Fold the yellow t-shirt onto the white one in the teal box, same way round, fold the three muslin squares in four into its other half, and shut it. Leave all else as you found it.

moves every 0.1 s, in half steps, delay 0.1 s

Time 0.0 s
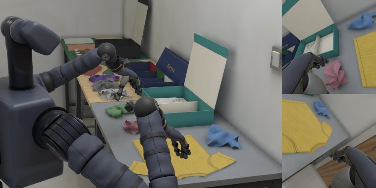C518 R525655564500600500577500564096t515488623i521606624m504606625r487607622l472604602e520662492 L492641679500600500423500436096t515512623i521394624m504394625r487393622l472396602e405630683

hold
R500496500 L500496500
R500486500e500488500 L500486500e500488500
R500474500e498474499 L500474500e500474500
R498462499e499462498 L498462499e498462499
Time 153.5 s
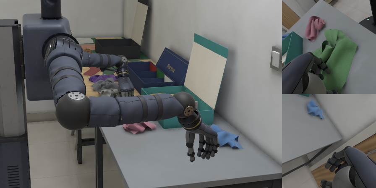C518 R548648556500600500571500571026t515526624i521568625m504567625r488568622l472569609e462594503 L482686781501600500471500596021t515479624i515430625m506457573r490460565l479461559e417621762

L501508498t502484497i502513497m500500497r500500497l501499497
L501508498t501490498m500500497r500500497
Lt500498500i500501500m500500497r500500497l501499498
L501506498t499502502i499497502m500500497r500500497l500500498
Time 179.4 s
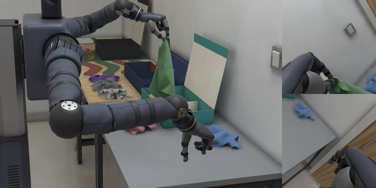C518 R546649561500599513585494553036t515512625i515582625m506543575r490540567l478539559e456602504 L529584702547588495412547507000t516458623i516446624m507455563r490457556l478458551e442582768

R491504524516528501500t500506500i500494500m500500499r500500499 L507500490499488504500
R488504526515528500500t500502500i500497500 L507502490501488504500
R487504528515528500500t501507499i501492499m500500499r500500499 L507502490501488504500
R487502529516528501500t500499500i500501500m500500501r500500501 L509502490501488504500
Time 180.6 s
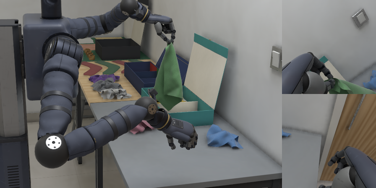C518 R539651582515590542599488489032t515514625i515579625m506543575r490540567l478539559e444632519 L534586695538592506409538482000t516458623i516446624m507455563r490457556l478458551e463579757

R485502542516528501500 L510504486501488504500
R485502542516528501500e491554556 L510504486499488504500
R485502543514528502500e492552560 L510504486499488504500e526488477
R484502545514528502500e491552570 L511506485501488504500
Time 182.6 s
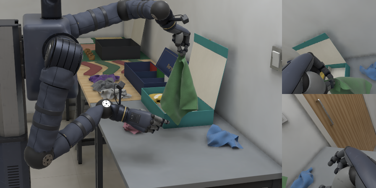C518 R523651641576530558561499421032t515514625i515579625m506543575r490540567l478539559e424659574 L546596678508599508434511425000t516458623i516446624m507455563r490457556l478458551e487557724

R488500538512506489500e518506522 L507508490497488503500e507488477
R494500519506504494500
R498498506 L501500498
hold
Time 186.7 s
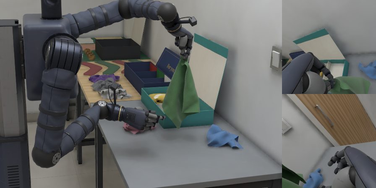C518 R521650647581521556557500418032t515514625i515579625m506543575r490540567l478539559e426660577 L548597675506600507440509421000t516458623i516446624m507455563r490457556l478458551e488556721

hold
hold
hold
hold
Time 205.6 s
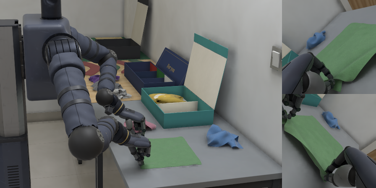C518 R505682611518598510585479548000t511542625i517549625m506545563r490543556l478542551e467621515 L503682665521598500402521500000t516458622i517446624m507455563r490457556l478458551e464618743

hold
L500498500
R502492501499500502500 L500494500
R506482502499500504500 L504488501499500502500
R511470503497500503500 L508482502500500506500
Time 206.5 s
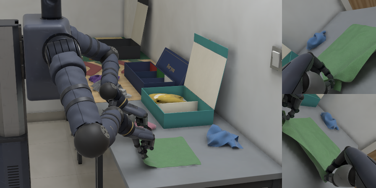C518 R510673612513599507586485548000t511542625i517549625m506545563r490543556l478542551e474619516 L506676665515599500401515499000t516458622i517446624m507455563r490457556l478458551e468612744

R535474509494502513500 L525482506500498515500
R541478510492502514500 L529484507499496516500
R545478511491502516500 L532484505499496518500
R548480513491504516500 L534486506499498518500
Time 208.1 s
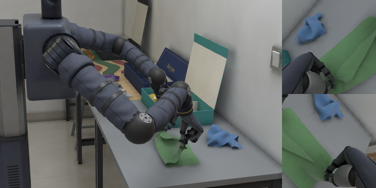C518 R547670621468594486585535538000t511542625i517549625m506545563r490543556l478542551e505622548 L531674671465594497407465491000t516458622i517446624m507455563r490457556l478458551e480601735

R531534507495502511500 L522522504498498512500
R529538507495502509500 L520524504499498510500
R525542506496502507500 L517528505500498508500e511506478
R521540506498502506500 L515526505500498506500
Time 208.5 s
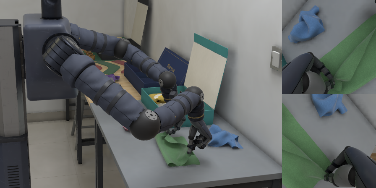C518 R553677622460590482582544536000t511542625i517549625m506545563r490543556l478542551e507623556 L536679672457590495410457490000t516458622i517446624m507455563r490457556l478458551e483603730

R515532505499502504500 L511520503500498506500
R508520502497502503500 L506514500
hold
hold
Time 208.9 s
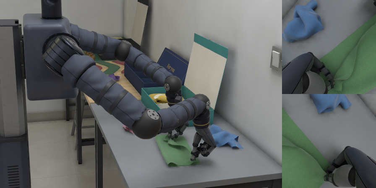C518 R556683623456588482581548534000t511542625i517549625m506545563r490543556l478542551e508624560 L538683672454588494412453490000t516458622i517446624m507455563r490457556l478458551e484605727

hold
hold
R510502501
R518504501 L502502501
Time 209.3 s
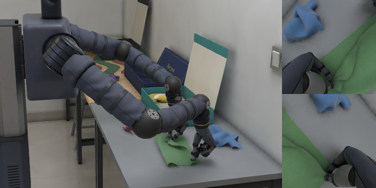C518 R556683623456588481581547534000t511542625i517549625m506545563r490543556l478542551e508624561 L538683672454589494412454489000t516458622i517446624m507455563r490457556l478458551e484605728

hold
R504500501
hold
hold
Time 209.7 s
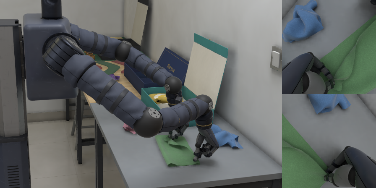C518 R559684623456588482581547534000t511542625i517549625m506545563r490543556l478542551e509624562 L538683672454589494412454489000t516458622i517446624m507455563r490457556l478458551e484605727

R502498501t505518493i503484493m500500501r500500501 L502498501t501491497i502510496m500500501l501500501
R504498501t505504497i501498498m500499505r500499502l501498503 L504496501t500502500i500500499m500502503r500500503l501500503
R504496501t504488499i498516501m500499509r500499505l501498506 L504496501t500513502i499489501m499502508r500503505l501502507
R504496501t504483500i498522501m500501507r500498505l501498507 L504496501t499517502i498486501m499501509r500502505l500502504
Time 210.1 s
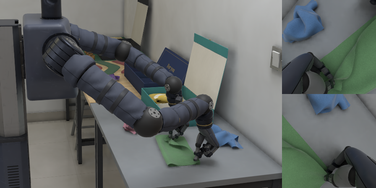C518 R559683623456588481581547534000t511541624i517550625m506544566r490542558l479541553e509624562 L539683672454589494412454489000t516459623i517445624m507456565r490457558l478459553e484605727

R504494501t503482500i497520500m500500503 L504496501t499515501i498487501l500501502
R504496501t500491500i499508500m500500502r500500502l500499503 L504494501t499507501i499494501m500499503r500500502l500500502
R506496502t500498500i500501500r500500502 L504496501t500502500m500500502r500500502
R506496502i500498500m500500502r500500502 L506496502m500500501r500500502
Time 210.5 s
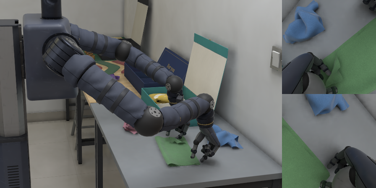C518 R560683624456588481581547534019t515523624i515571626m506544572r490541563l479539559e510623563 L539682673454589494412454489017t515476625i515430625m506457573r490459563l478460557e484604727

R504496501m500500502r500500502 L506496502r500500502l501500501
R504496501r500500502 L504496501r500500502
Ll500500501
Rr500499501 Lr500500501
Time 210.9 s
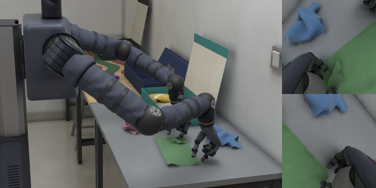C518 R561682624456588481581547534017t515524625i515570625m507544574r490541565l478539559e510623563 L540681673454589494412454489017t515475624i515430626m506457574r490459565l479460559e484604727

hold
hold
R506484500504496495500 L508484502499504496500
R512468502505492489500t500496500i500504500 L517468505500508492500t500504500i500497500l501501500
R515456505508486486500t500495500i500505500 L519458506500514485500t500506500i500496500
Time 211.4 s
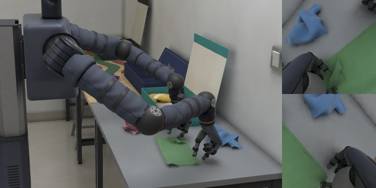C518 R563679624460590482582544537019t515523625i515571625m507544574r490540566l479539559e510622562 L542678673456590496410456492018t515476624i515429626m506457574r490460566l478461559e484602728

R513456506509482484500i500504500 L513458504501520484500
R509460505510478486500 L505464506498524485500
R505468506509474490500e502486480 L498472506498528487500
R502474507509474492500e503486482 L495478509497530489500
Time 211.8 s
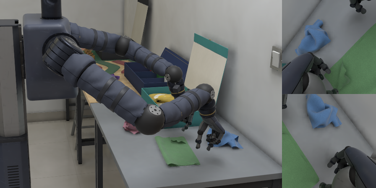C518 R565671625472595483579533553025t515519625i515574625m507544574r490540566l479539559e510619557 L544670675467594502406467508025t515481624i515426626m506457574r490460566l479461559e482599733

R502476509507474492500 L491480510497530491500
R498478512507474492500 L486482512497530491500e482486532
R496480513509474492500 L483484514495530488500
R495484515509474492500 L480486517495530488500
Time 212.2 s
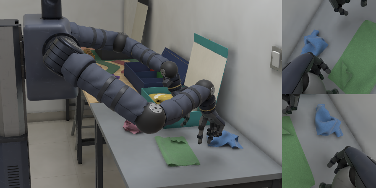C518 R565666628481597484568525569025t515519625i515574625m507544574r490540566l479539559e510618555 L542667677475597506408475530025t515481624i515426626m506457574r490460566l479461559e478596740

R495488515509474492500 L476488518497530489500
R495490517509474492500 L469492520497530491500
R493492517509474492500 L464494521497530491500
R495494515506478494500 L468496517496524493500
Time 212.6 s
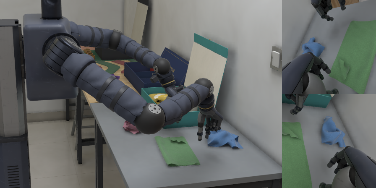C518 R565664631490599487555516582025t515519625i515574625m507544574r490540566l479539559e510618554 L536665682485598508415483550025t515481624i515426626m506457574r490460566l479461559e471596749

R496498513504486495500 L474498511497518495500
R498500508502492499500 L486500506499510498500
hold
R501500498500500500500
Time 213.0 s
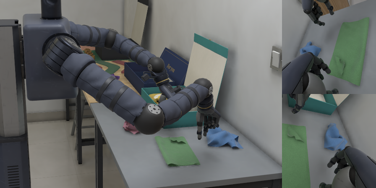C518 R564664633493599488549514586025t515519625i515574625m507544574r490540566l479539559e510618554 L533665683488599508419486558025t515481624i515426626m506457574r490460566l479461559e467596752

hold
hold
L498502493499502498500t500495500i500506500
L498504485t500488500i500513500
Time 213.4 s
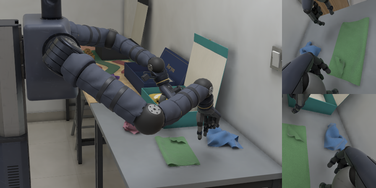C518 R564664633493599488549514586025t515519625i515574625m507544574r490540566l479539559e510618554 L533665683489599508420486558023t515480624i515427626m506457574r490460566l479461559e467596752

L497506474497506497500t500488500i500512500
L497508470495508494500t500493500
L495512469495508494500t500497500
L497512470495508494500t500501500i500503499
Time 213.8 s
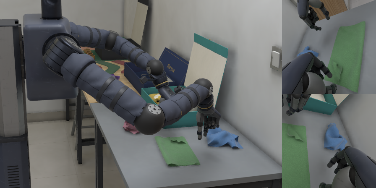C518 R564664633493599488549514586025t515519625i515574625m507544574r490540566l479539559e510618554 L532667677492600506422490562006t515469624i515439626m506457574r490460566l479461559e468598750

L496514472495508494500t500496499i501506498m500500499r500500499e507508490
L497516474495508494500t500498500i500500499m500500501r500500501
L499516477495508494500i500498500m500500501
L498518479495508494500r500500501
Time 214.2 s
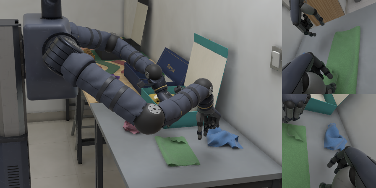C518 R564664633493599488549514586025t515519625i515574625m507544574r490540566l479539559e510618554 L532670671496600503426495567003t515467624i516441625m506457575r490460566l479461559e469601748

L499518481495508494500
L501520484495508494500
L502520486
L500522487
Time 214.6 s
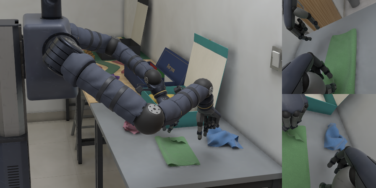C518 R564664633493599488549514586025t515519625i515574625m507544574r490540566l479539559e510618554 L532674667500600500429500571004t515467624i516440625m506457575r490460566l479461559e470604746

L502524488
L502528488
L501530490
L501530490
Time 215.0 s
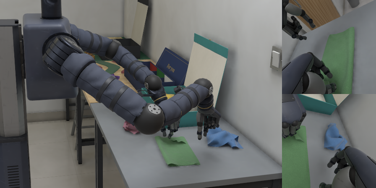C518 R564664633493599488549514586025t515519625i515574625m507544574r490540566l479539559e510618554 L533680665500600500429500571004t515467624i516440625m506457575r490460566l479461559e471608744

L502524494
L501518498
L501508498
hold
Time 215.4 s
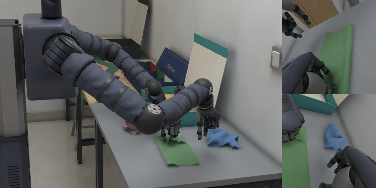C518 R564664633493599488549514586025t515519625i515574625m507544574r490540566l479539559e510618554 L533684664500600500429500571004t515467624i516440625m506457575r490460566l479461559e471610742

L500500500
hold
L501500502
L506500506
L513500512
L514498515
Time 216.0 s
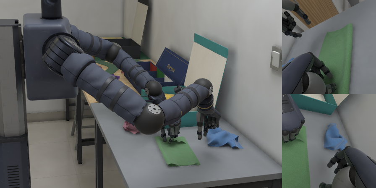C518 R564664633493599488549514586025t515519625i515574625m507544574r490540566l479539559e510618554 L534684665500600500429500571004t515467624i516440625m506457575r490460566l479461559e471610742

L516498515
L516500515
L514500515
L514500515e506488502
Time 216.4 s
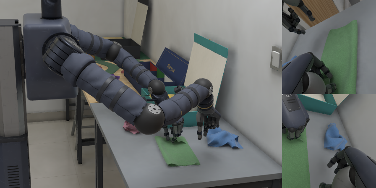C518 R564664633493599488549514586025t515519625i515574625m507544574r490540566l479539559e510618554 L537684668500600500429500571004t515467624i516440625m506457575r490460566l479461559e472608742

L514500515
R500498500 L516500515
L516500517
L516500515
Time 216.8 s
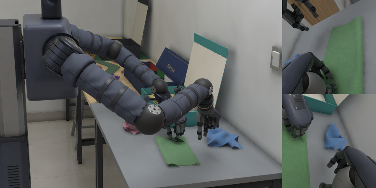C518 R564663633493599488549514586025t515519625i515574625m507544574r490540566l479539559e510618554 L541684671500600500429500571004t515467624i516440625m506457575r490460566l479461559e473607742

L514500515
L514500515
L516500515
L516500515
